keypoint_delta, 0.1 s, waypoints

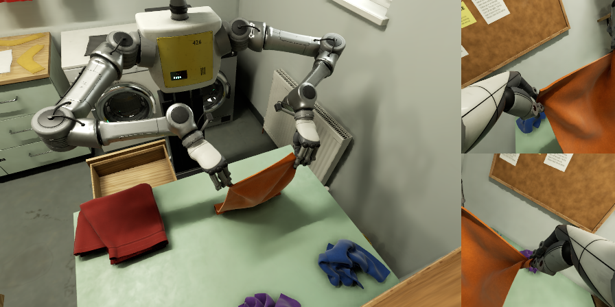R 10 635 439, 33 92 -19, 51 -35 -78, 0, tips 18 47 134, 27 57 137, 6 46 131, -11 51 131. L 260 660 544, -9 92 -37, -20 35 92, 0, tips 19 -51 133, 27 -60 137, 5 -41 130, -11 -51 132. Base. Camera 1748, 3 75 66, 100 -5 0

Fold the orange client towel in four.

R508518479503500496503499497t505539476i491471486m499497497 L510518480500498496500497497t505463477i491531485m499502498r500500500 B500500500
